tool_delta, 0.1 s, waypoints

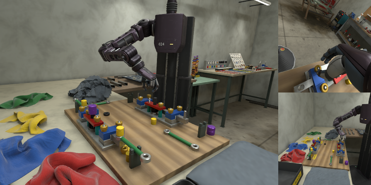R 56 200 840, 3 99 15, 97 1 -24, 26, tips 13 20 104, 20 59 105, 5 59 105, -8 34 55, -18 32 50. Base. Camera 319, 1 25 97, 100 -3 0

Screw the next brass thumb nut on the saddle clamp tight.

R500500500516493434502t500498500i501501500m500500501r500500500l500500500 B500499500
